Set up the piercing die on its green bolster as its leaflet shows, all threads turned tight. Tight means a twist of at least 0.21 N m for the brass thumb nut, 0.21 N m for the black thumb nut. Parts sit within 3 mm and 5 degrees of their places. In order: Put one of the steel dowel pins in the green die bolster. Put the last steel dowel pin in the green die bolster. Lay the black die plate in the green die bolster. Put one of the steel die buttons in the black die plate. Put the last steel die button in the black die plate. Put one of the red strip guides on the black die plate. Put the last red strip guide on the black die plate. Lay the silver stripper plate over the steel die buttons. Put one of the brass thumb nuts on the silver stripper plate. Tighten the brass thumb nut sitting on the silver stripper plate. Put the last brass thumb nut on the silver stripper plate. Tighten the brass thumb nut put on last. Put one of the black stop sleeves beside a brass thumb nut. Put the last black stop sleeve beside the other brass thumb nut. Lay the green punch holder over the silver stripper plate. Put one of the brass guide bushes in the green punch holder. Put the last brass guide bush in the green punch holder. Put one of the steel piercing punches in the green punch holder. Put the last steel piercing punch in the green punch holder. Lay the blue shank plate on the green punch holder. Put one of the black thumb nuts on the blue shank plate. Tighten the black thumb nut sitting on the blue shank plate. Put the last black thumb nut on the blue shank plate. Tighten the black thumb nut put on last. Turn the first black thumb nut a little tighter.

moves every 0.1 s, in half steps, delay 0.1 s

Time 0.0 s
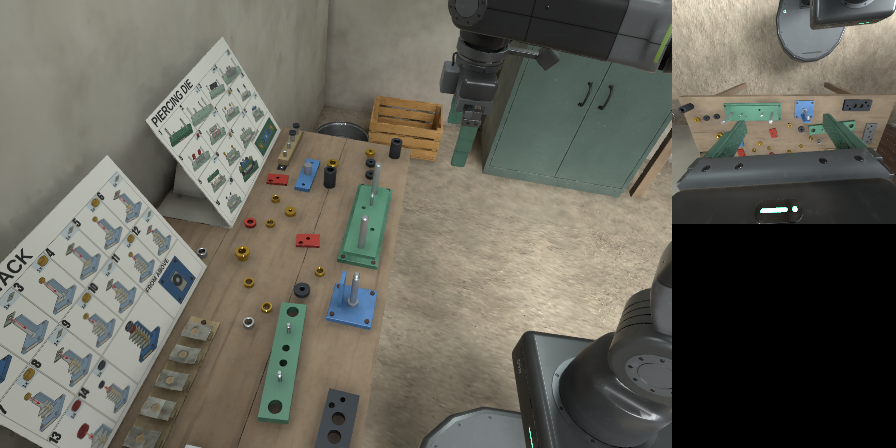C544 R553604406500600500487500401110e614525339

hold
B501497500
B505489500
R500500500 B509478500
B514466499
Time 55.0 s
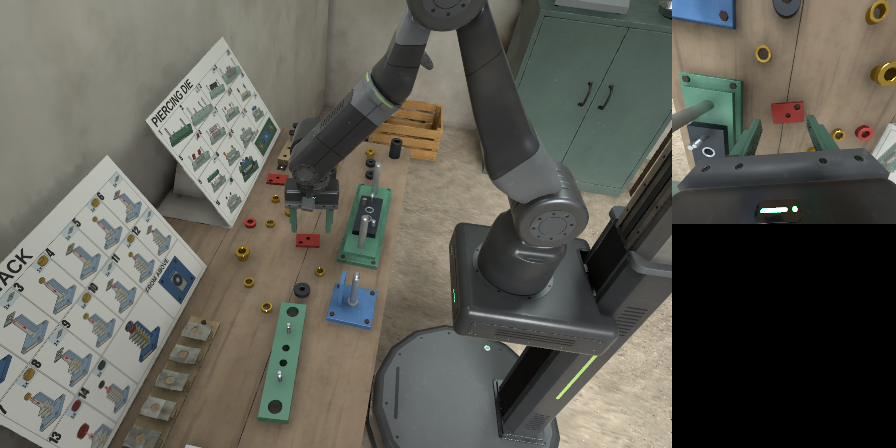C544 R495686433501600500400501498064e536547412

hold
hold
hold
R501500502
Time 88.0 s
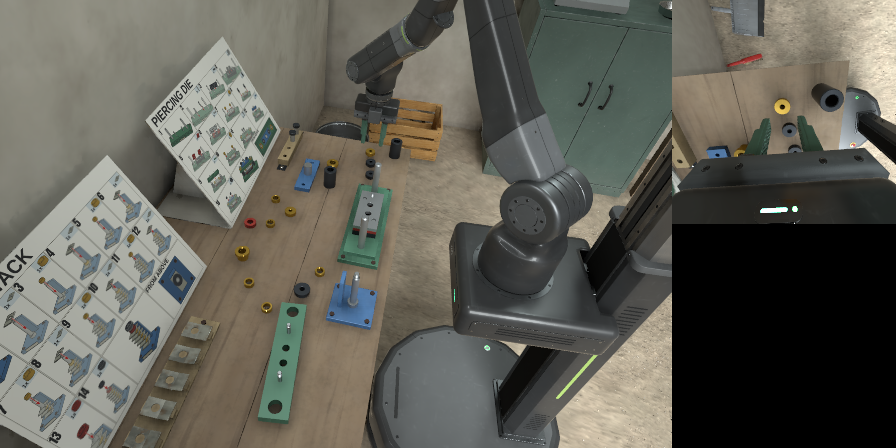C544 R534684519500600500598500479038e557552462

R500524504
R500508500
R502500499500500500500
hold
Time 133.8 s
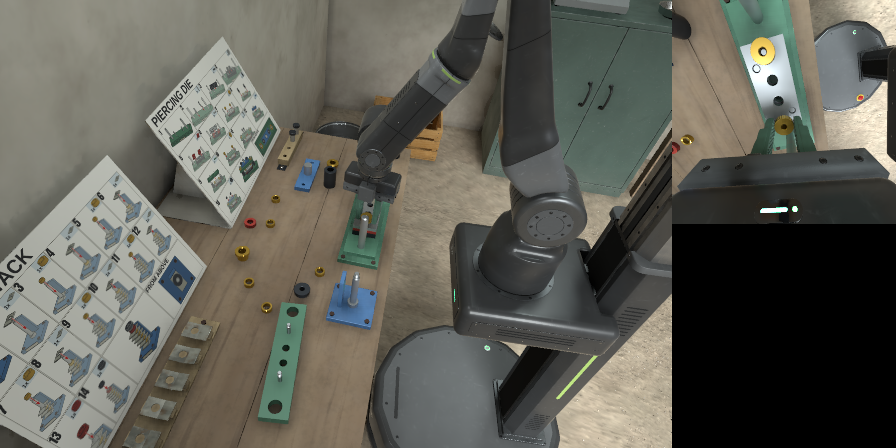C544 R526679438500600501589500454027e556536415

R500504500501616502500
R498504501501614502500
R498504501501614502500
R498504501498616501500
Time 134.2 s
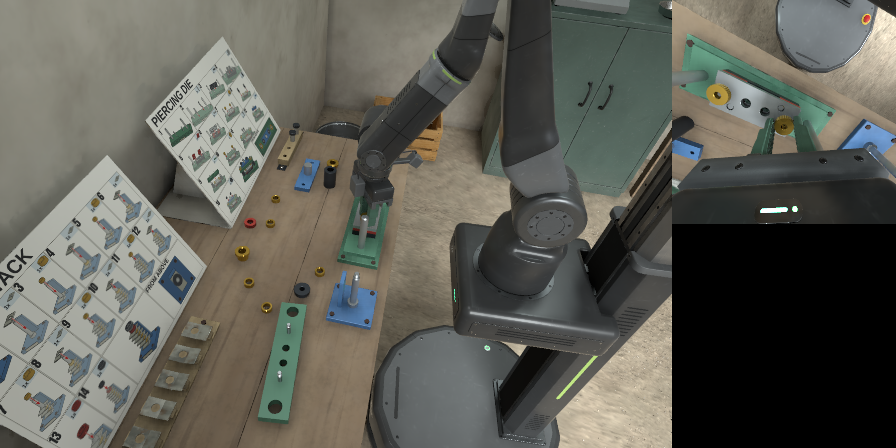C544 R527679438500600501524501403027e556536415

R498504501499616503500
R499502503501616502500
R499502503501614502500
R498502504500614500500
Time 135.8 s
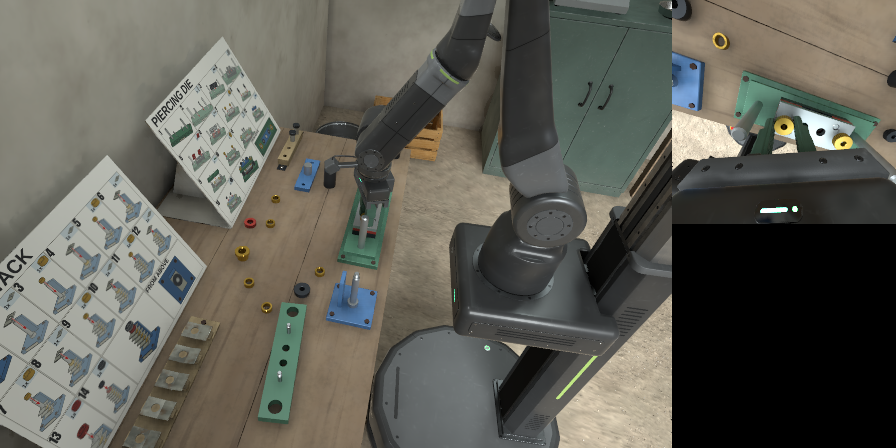C544 R526679437500600500484500599028e555536415

R503502501503488501500
R502500499501448502500
R502498499500414500500
R501498502499394498500
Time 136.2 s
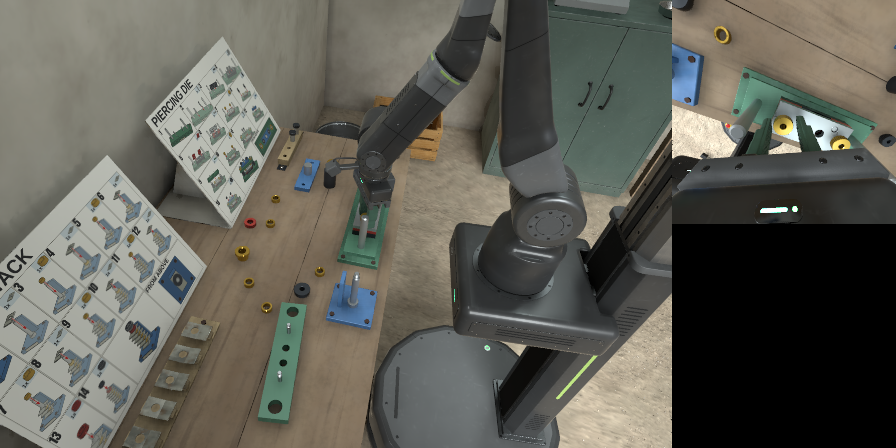C544 R526680438499600501465499594035e555536415

R500498500500386500500
R502500499500386500500
R502500499502386499500
R502500499502384499500
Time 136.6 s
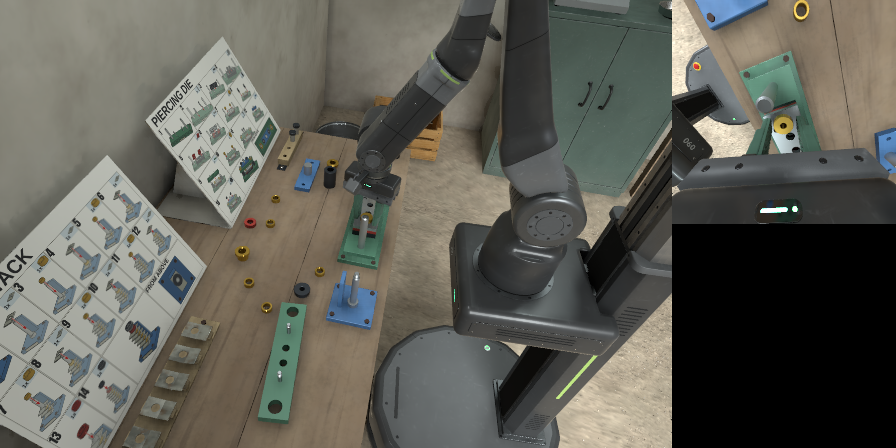C544 R526680438500600500407499536035e555536415

R502498499500384500500
R500498500499384498500
R501498502499386498500
R502500499500386500500
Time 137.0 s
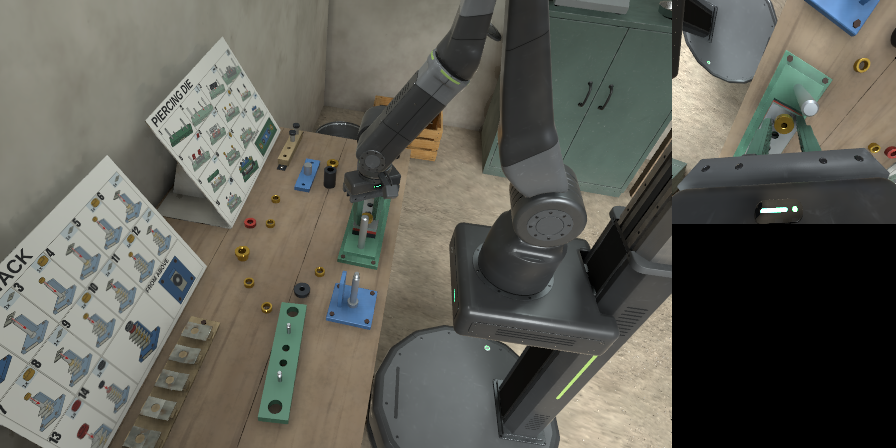C544 R526680438500600500412500453035e555536415

R502500499500384500500
R502500499502384499500
R500498500502386499500
R500498500500384500500
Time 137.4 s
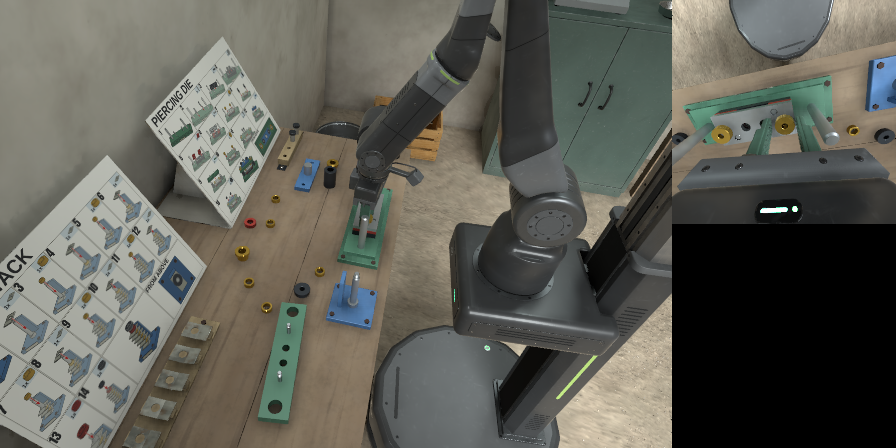C544 R526680438500600501478501402035e555536415

R502498499500384500500
R503500501500386500500
R502500499500386500500
R500500500502384499500
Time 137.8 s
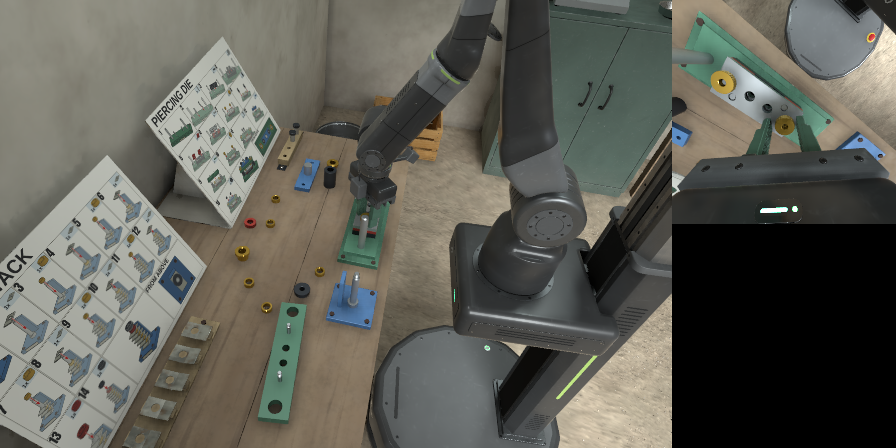C544 R526680438499600500560501420035e555536415

R500498500502384499500
R502498499500384500500
R502498499500384500500
R502500499500386500500
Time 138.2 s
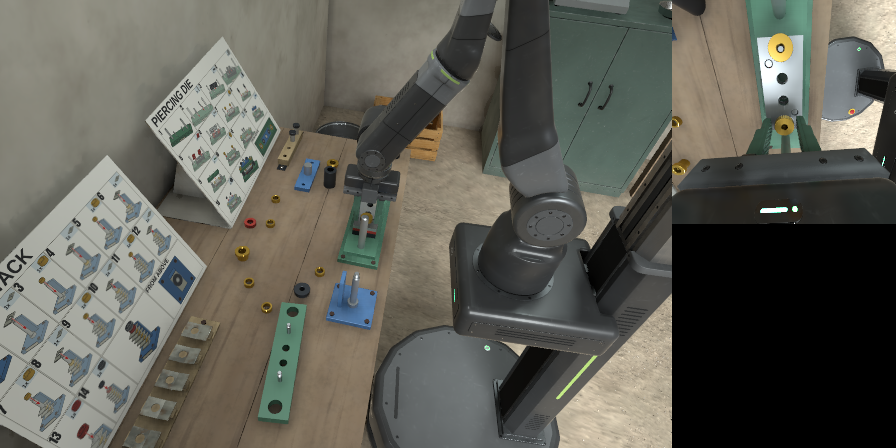C544 R526679438499600500600501494035e555536415

R502500499502386499500
R501500502502388499500
R500498500500400500500
R502498499500420500483
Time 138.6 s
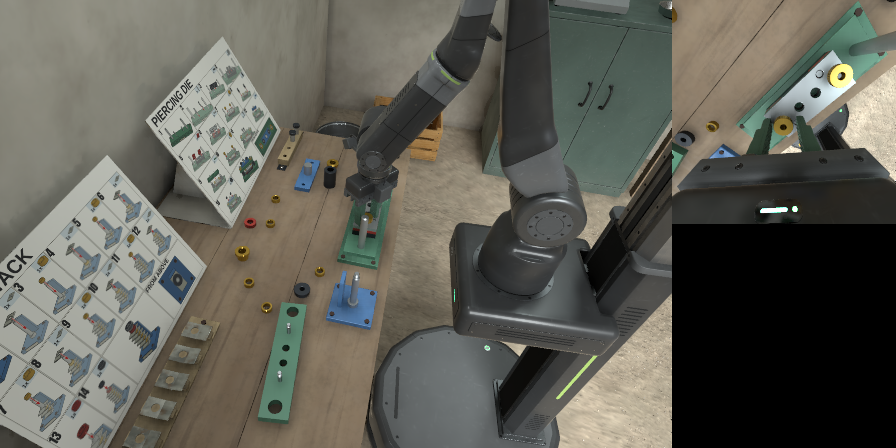C544 R526680438500600501572500570035e555536415

R502498499500446500500
R502500499500468500500
R500500500500486500500
hold
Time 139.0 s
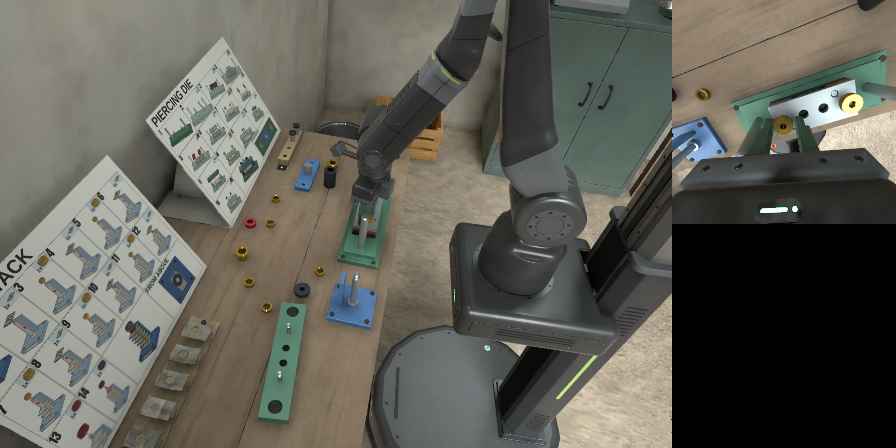C544 R526679438499600501542500591027e555536415

R503500501500500500500
hold
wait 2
R503500501500530500500
R503500501500562500500
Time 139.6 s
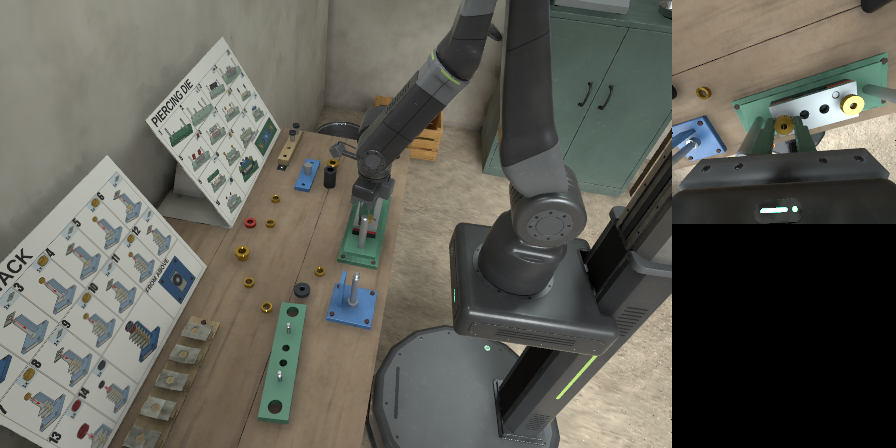C544 R526679438499600500544500590027e555536415

R503500501500588500500
R503500501500606500500
R501500502500614500500
R501500502500616500500
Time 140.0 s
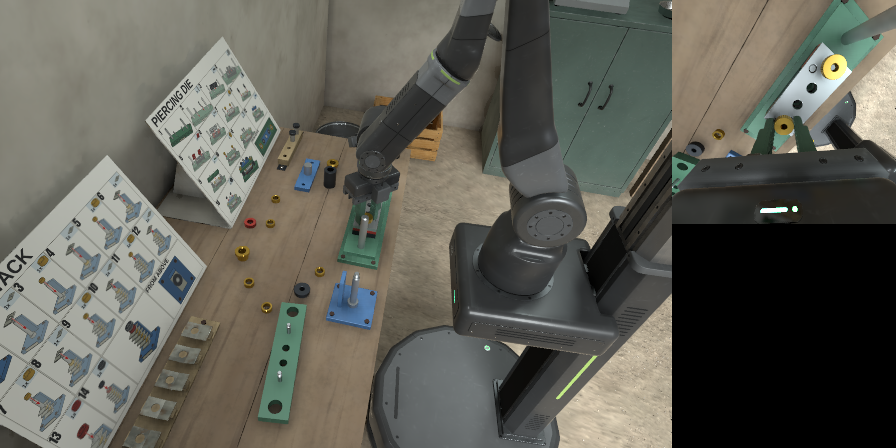C544 R526679438500600501591500542027e555536415

R501500502501616502500
R501500502501616502500
R501500502501616502500
R501500502501616502500
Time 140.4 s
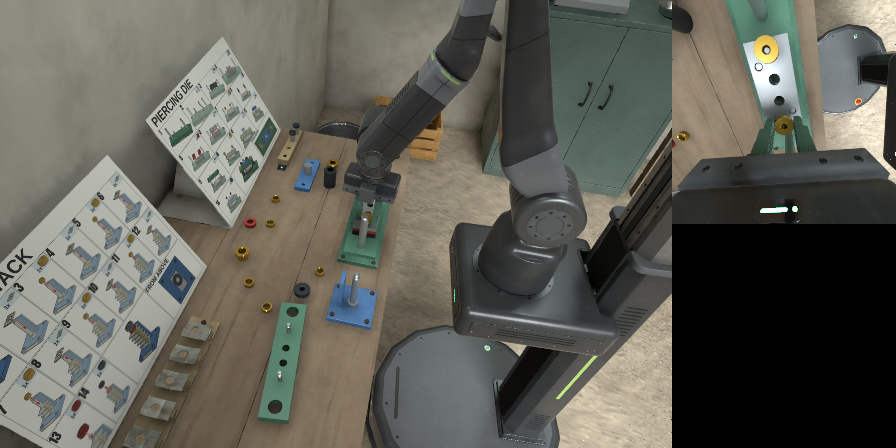C544 R526679438500600501591500458027e555536415

R501500502499614503500
R501500502499614503500
R499500503500616500500
R499500503500616500500
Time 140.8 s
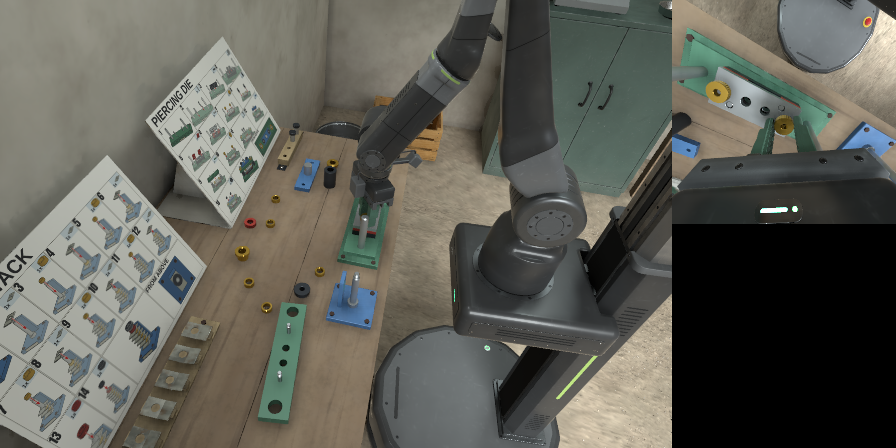C544 R527680438500600500527500404027e555536415

R499500503501616502500
R499500503501616502500
R499500503501616502500
R499500503501616502500
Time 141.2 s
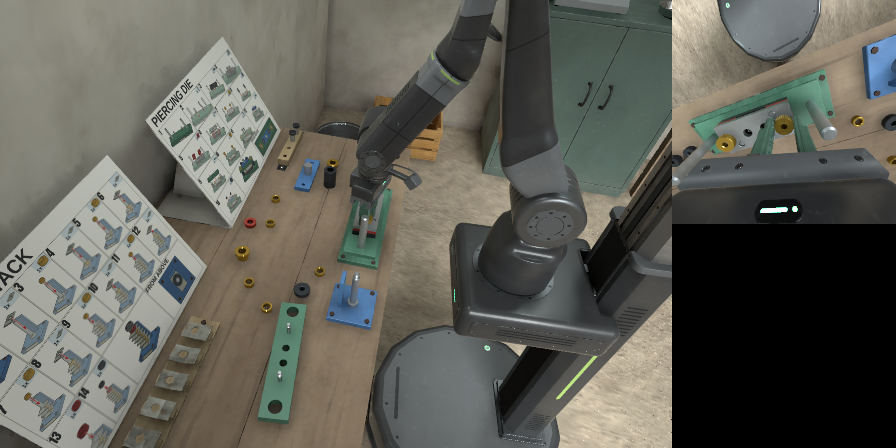C544 R526680437500600500444500417027e555536415

R499500503500616500500
R500500504500616500500
R500500504501616502500
R499500503501614502500
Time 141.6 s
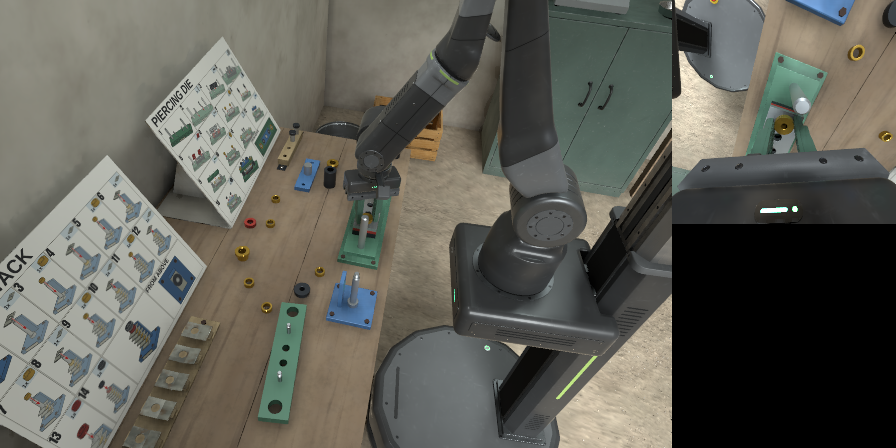C544 R526680437500600500401500489027e555536415

R501500502501614502500
R501500502501616502500
R501500502501616502500
R502500503501614502500
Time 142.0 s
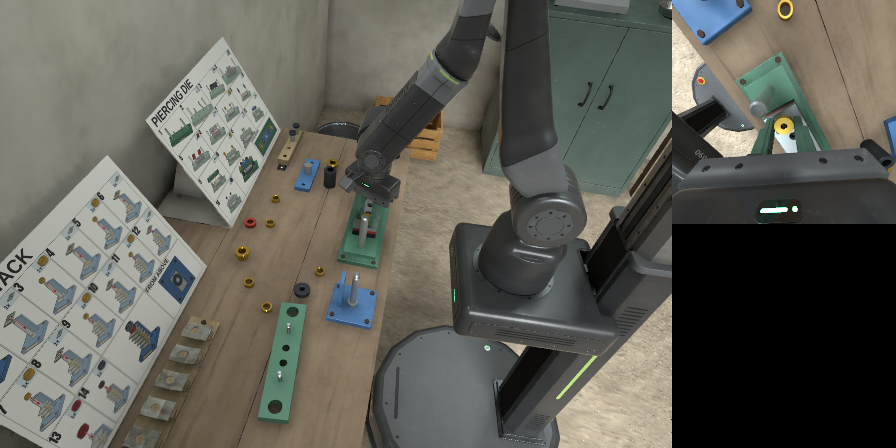C544 R526680437500600500426500568027e555536415

R502500503501600502500
R502500503500580500510
R501500502502554499508
R501500502503528501500
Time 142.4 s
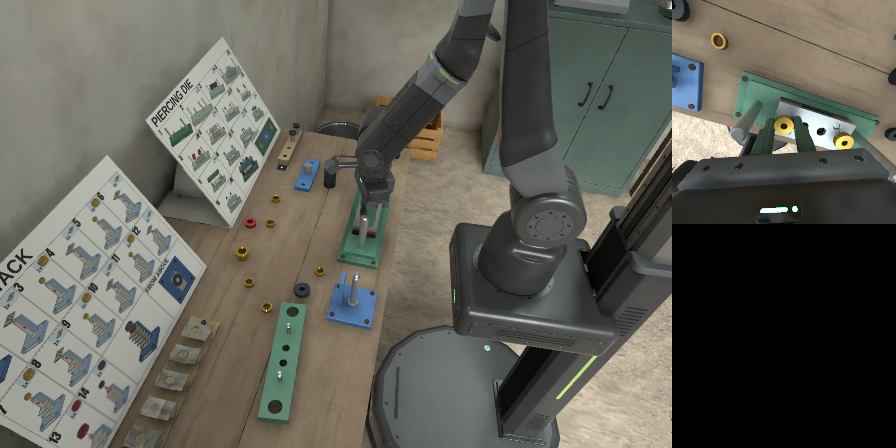C544 R526680438500600500485500599027e555536415

R501500502501486502500
R501500502500446500500
R501498502502414499500
R500498500502394499500
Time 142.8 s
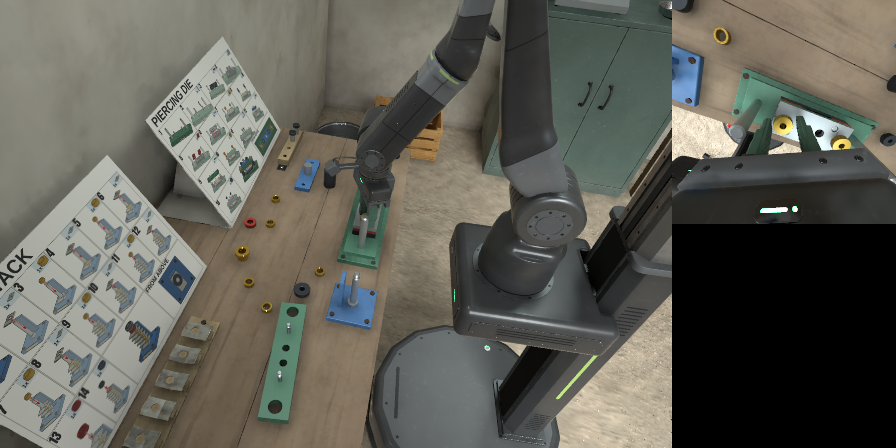C544 R526680438500600500466500594035e555536415

R502500499500386500500
R502500499500386500500
R502498499500386500500
R500498500500384500500
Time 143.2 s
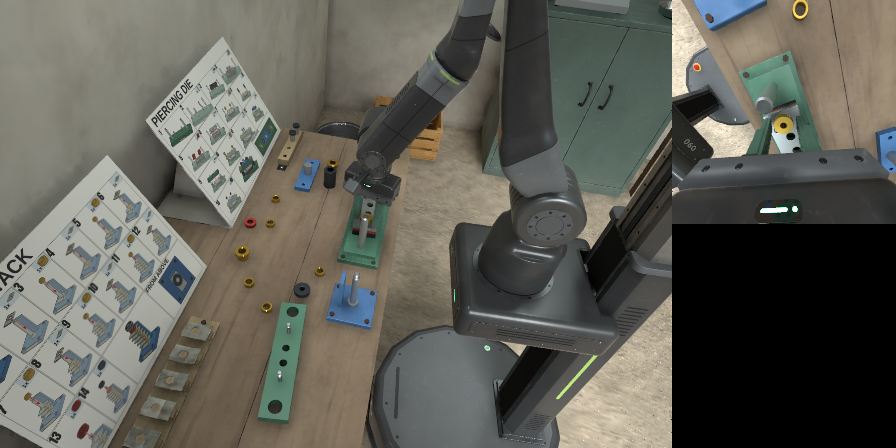C544 R526680438500600501412499547035e555536415

R501500502500384500500
R502500499502386499500
R502500499502386499500
R500498500500384500500
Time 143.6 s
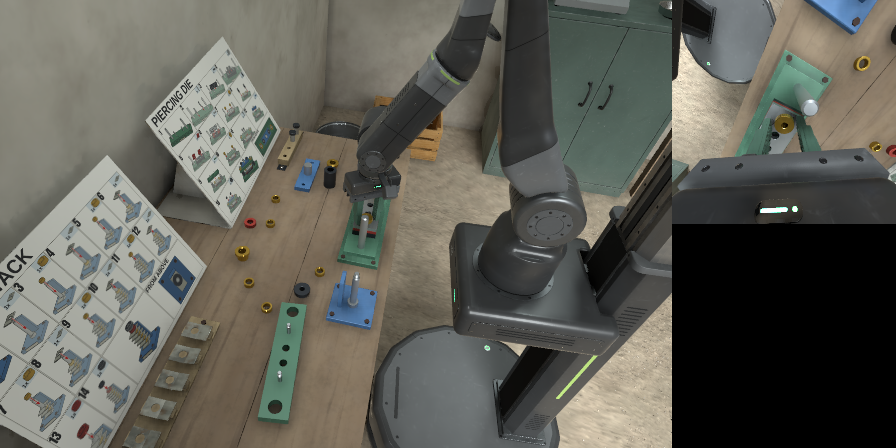C544 R526680438499600501407500464035e555536415

R500498500499384498500
R502500499502384499500
R502500499502386499500
R502500499500386500500
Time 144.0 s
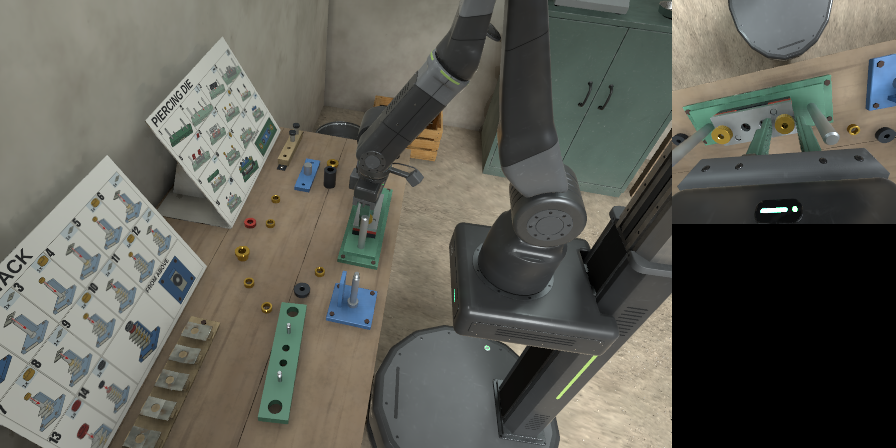C544 R526680438500600501477501403035e555536415

R500498500500384500500
R501498502502384499500
R502500499502384499500
R502500499499384498500
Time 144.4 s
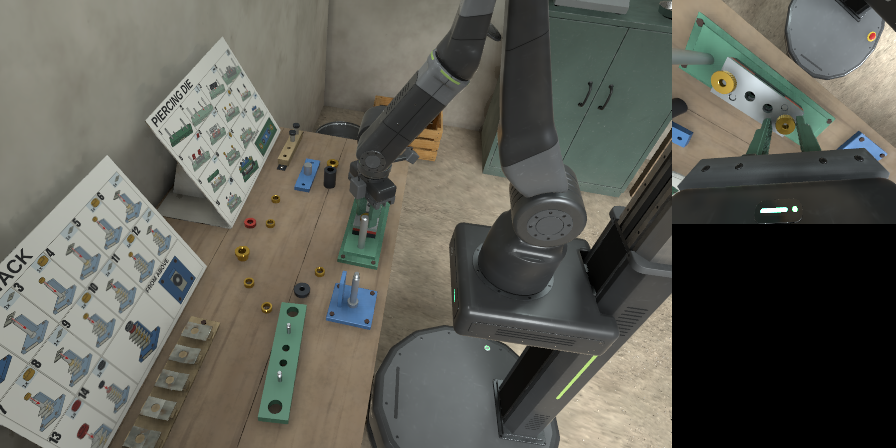C544 R526680438500600501559501419035e555536415

R502500499499386498500
R501498502500386500500
R502498499500384500500
R502500499500384500500
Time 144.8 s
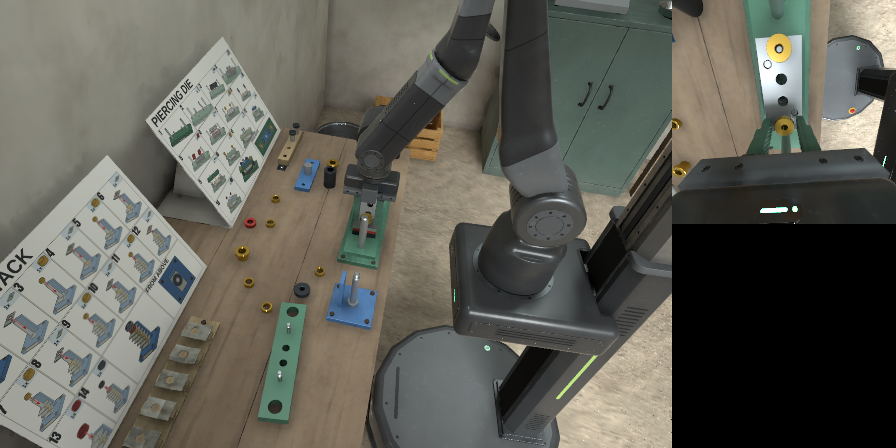C544 R526680438500600500600500492035e555536415

R502500499500386500500
R500500500500388500500
R500498500500402500500
R502498499500420500483
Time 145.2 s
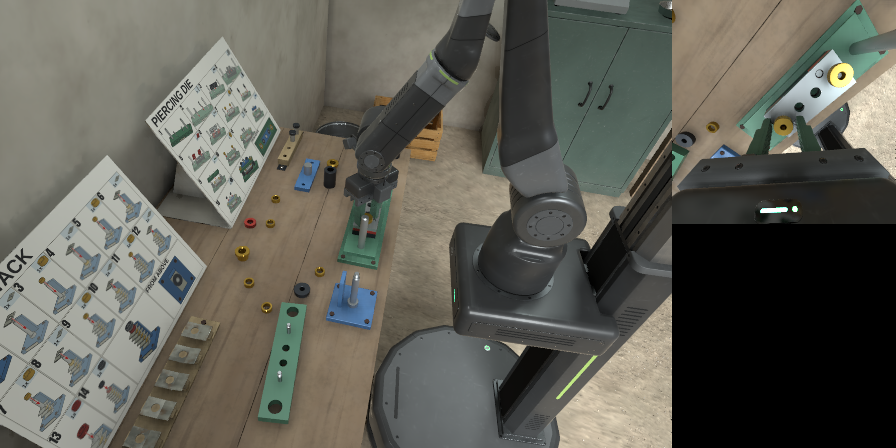C544 R526680438500600500572500569035e555536415

R502498499501444502500
R502500499501468502500
R503500501500486500500
hold
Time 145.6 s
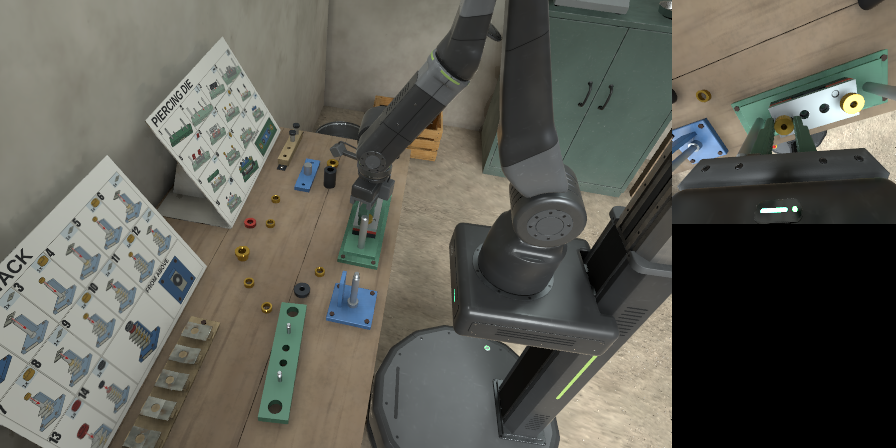C544 R526680438499600501543500590027e555536415

hold
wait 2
R503500501500530500500
R503500501500562500500
R503500501500588500500
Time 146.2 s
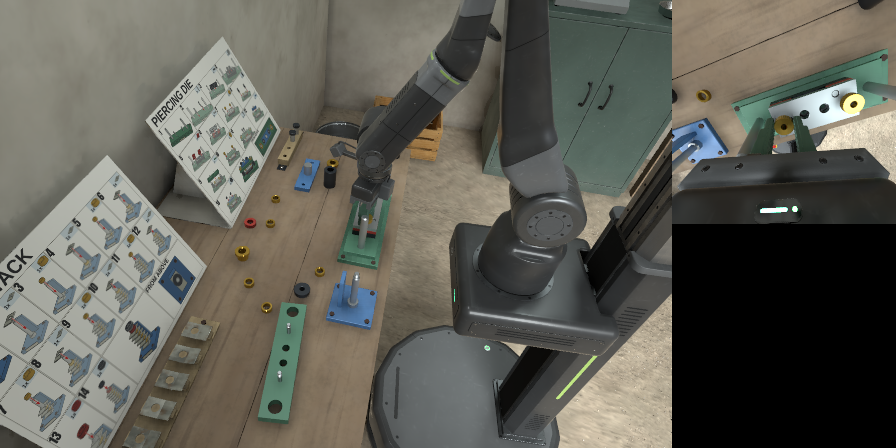C544 R526680438499600500549500587027e555536415

R503500501500606500500
R503500501500614500500
R503500501500616500500
R503500501500616500500
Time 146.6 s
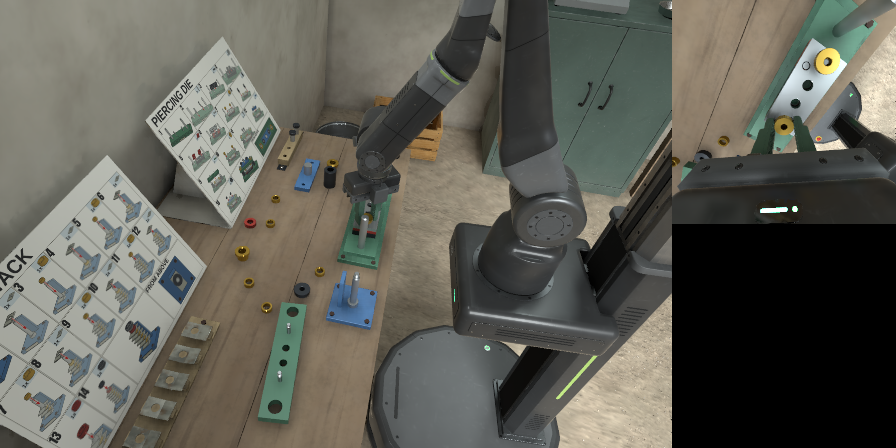C544 R526680438500600501595500531027e555536415

R500500500501616502500
R500500500501616502500
R500500500499614503500
R500500500499614503500
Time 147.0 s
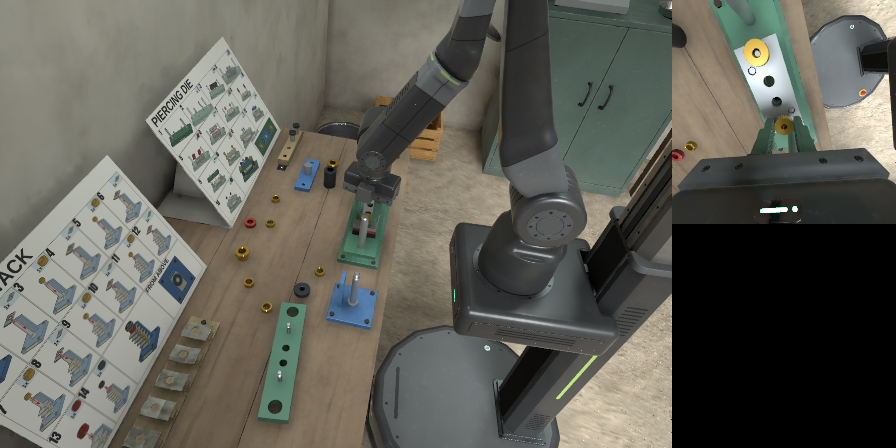C544 R526680438500600501585500447027e555536415

R500500500501616502500
R498500501500616500500
R498500501500616500500
R499500503501616502500
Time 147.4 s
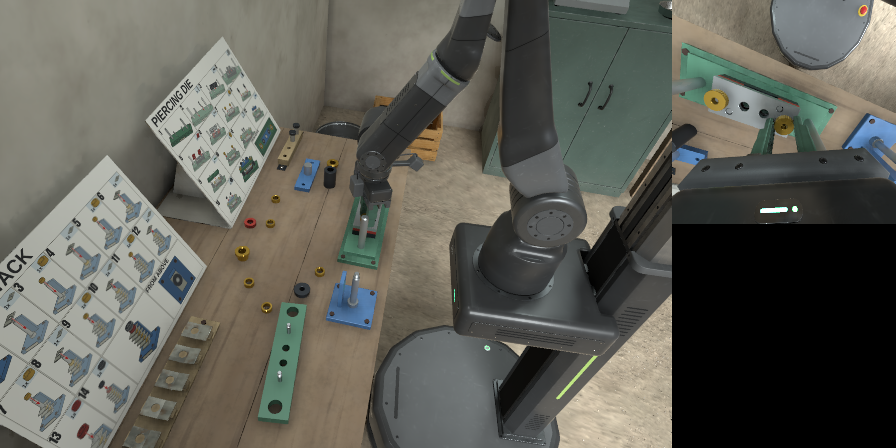C544 R527680438500600500516500401027e555536415

R499500503501616502500
R499500503501616502500
R499500503501616502500
R499500503501614502500
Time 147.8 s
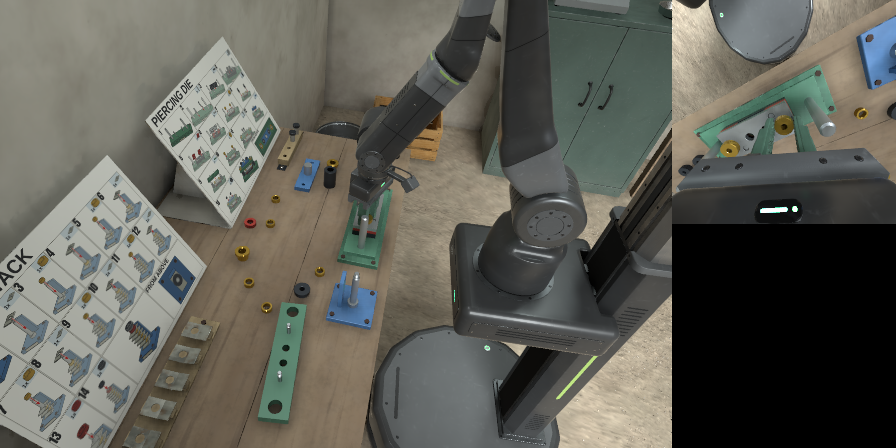C544 R527680437500600500435500424027e555536415

R499500503501614502500
R500500504501616502500
R500500504501616502500
R500500504501616502500
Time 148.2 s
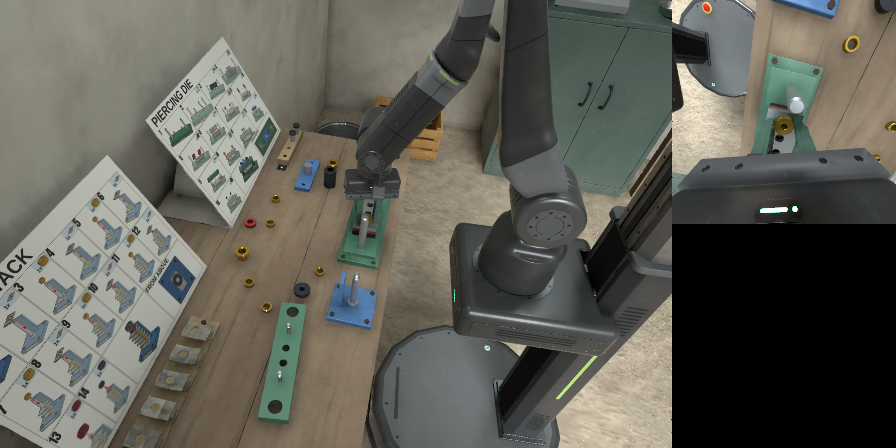C544 R526680437500600500400500500027e555536415

R500500504501616502500
R502500503501616502500
R502500503501612502500
R502500503501598502500
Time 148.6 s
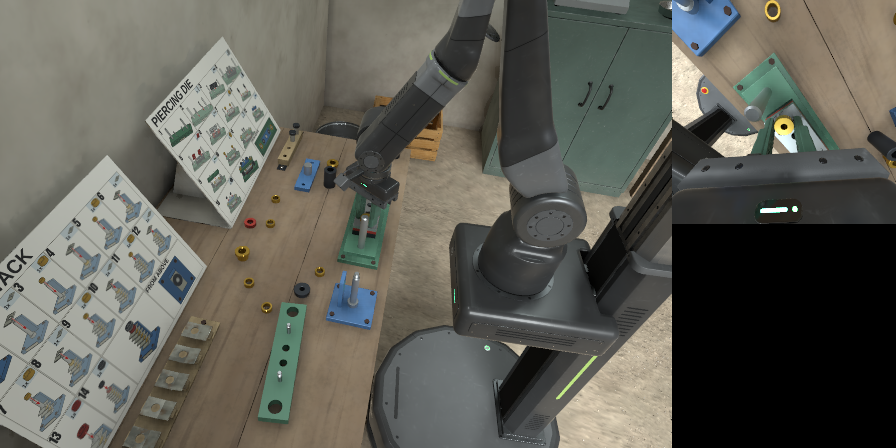C544 R526680437500600500427500568027e555536415

R502500503502580499510
R502500503502556499508
R502500503501528502500
R502500503501486502500
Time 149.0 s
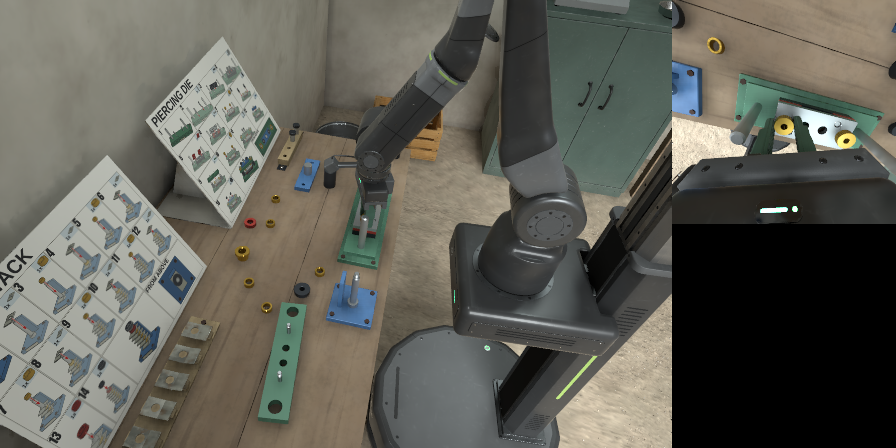C544 R526680437500600500489500599027e555536415

R504500502502446499500
R502500499502414499500
R502500499500394500500
R500498500500386500500
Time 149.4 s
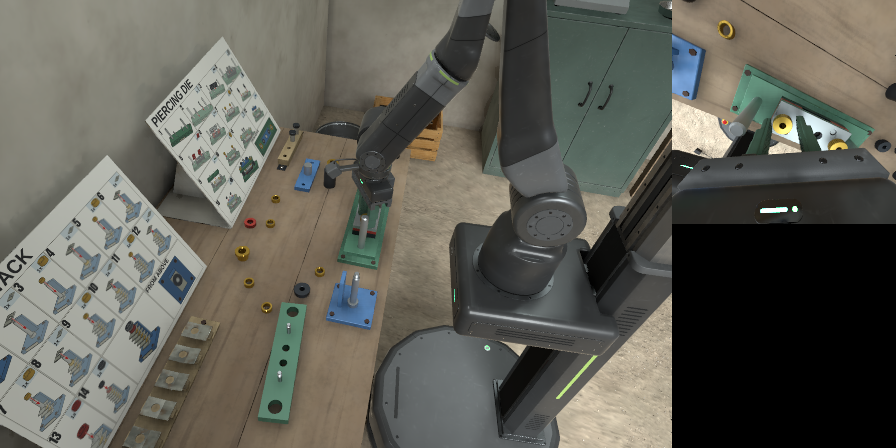C544 R526680438500600501458499591035e555536415

R500498500500386500500
R502498499500386500500
R502500499502386499500
R502500499502384499500
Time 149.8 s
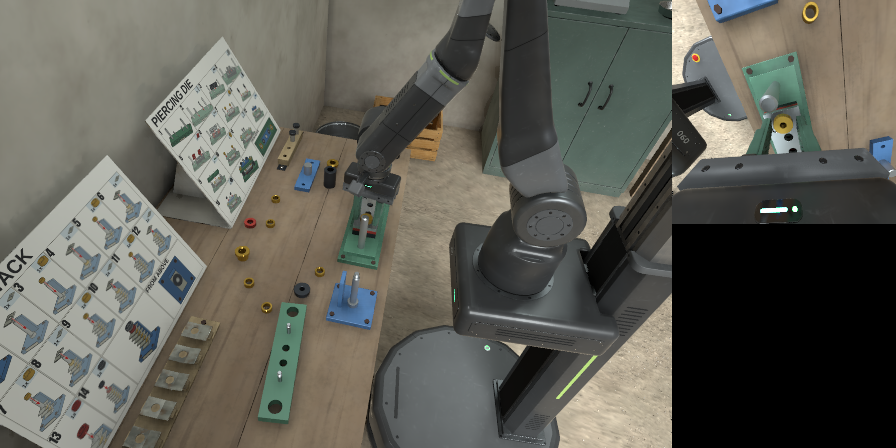C544 R526680438499600500404499528035e555536415

R502500499499384498500
R500498500499384498500
R500498500500386500500
R502500499500386500500
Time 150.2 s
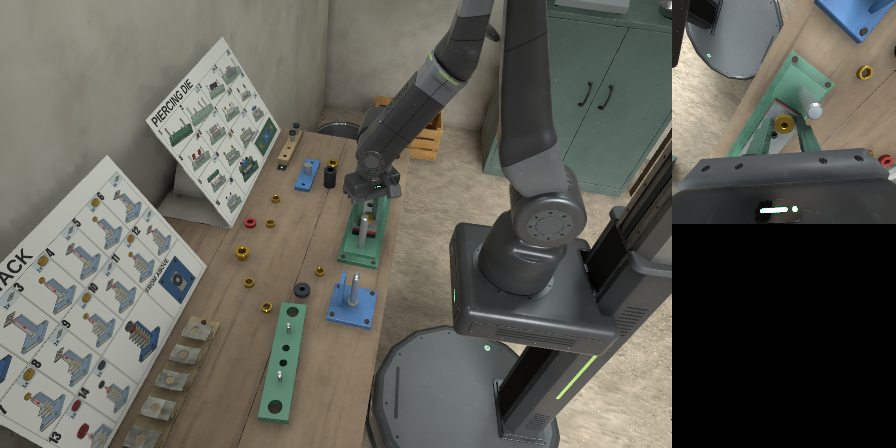C544 R526680438500600500411500454035e555536415

R503500501500384500500
R502500499502384499500
R502498499502386499500
R502498499500384500500
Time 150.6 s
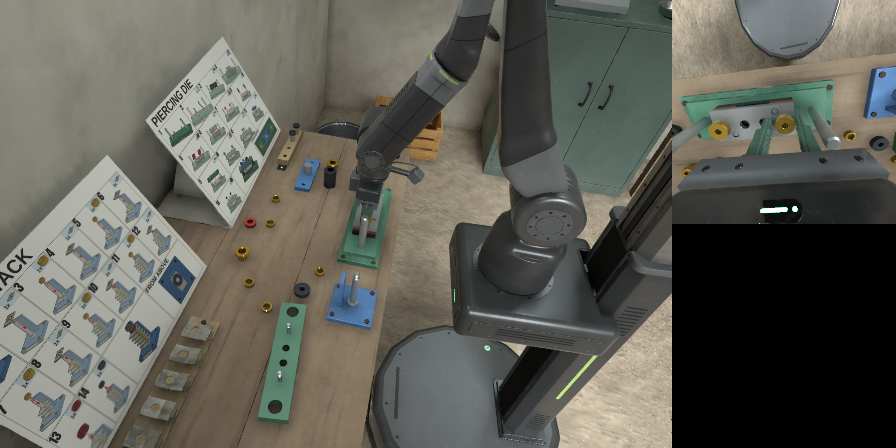C544 R526680438500600501487501401035e555536415

R501500502500384500500
R500500500500386500500
R500500500502386499500
R502498499502384499500
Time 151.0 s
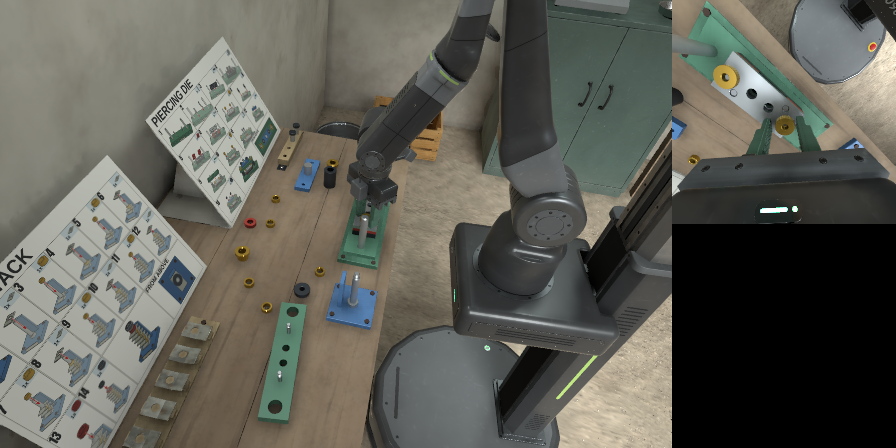C544 R526680438500600500567501426035e555536415

R502498499500384500500
R502500499500384500500
R500500500500384500500
R500500500500386500500
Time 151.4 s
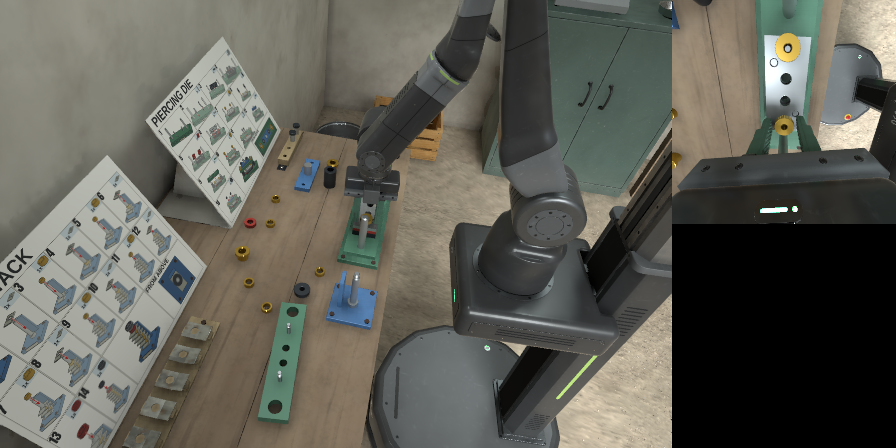C544 R526680438499600501600501503035e555536415

R502498499502388499500
R502498499502402499500
R502500499500420500483
R501500502500446500500
